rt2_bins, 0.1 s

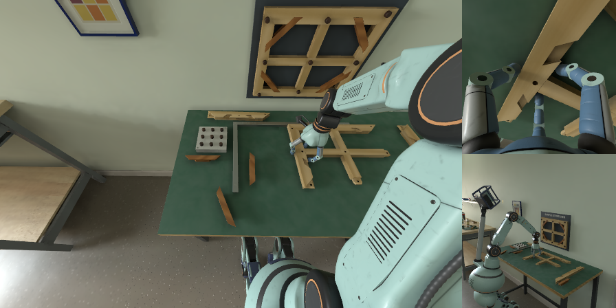R 425 -93 16, 0 2 -100, 1 -100 -2, 65, tips 0 -42 147, 34 20 147, -34 20 147. Base. Camera 49 211 560, 55 1 -83, 1 -100 0

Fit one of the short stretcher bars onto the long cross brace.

0 128 129 133 128 128 128 134 128 129 128 128 128 128 128 128 128 128 128 128
